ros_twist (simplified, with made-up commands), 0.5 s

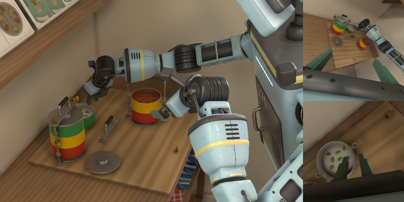R 647 -498 97, 31 -36 -88, -75 -67 1, 28. L 390 71 439, 33 -77 -55, -71 -59 38, 110. Base. Camera 505 1104 1074, -5 -85 -53, -100 6 0

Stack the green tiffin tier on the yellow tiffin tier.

right_twist: {linear: {x: 0.007, y: -0.010, z: -0.041}, angular: {x: 0.00, y: -0.02, z: 0.00}}
right_gripper: {position: 0.028}
left_twist: {linear: {x: 0.000, y: 0.000, z: 0.000}, angular: {x: 0.00, y: 0.00, z: 0.00}}
left_gripper: {position: 0.110}
cmd_vel: {linear: {x: 0.000, y: 0.000}, angular: {z: 0.000}}
